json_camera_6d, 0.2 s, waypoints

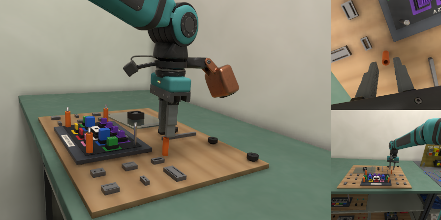R 3 43 609, -6 97 23, -40 -23 89, 27. Camera 256, 5 -97 -23
{"arm": {"position": [0.003, 0.043, 0.609], "rotation": [-0.916, 0.043, -0.399, -0.397, -0.234, 0.887], "gripper": 0.027}}

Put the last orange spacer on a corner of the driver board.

{"arm": {"position": [0.001, 0.064, 0.614], "rotation": [-0.916, 0.043, -0.399, -0.398, -0.237, 0.887], "gripper": 0.027}}
